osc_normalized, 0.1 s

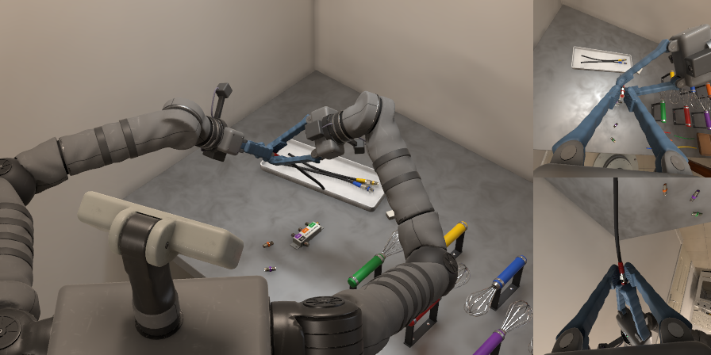R 644 -181 259, 24 79 -57, -88 -7 -47, 10. L 630 -155 281, 41 -61 -68, -70 -69 19, 8. Camera -781 -170 1515, 73 0 -68, -3 -100 -4

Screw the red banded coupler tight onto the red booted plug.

[0.000, 0.000, 0.000, 0.000, 0.000, 0.000, 1.00, 0.000, 0.000, 0.000, 0.087, -0.125, -0.146, 1.00]
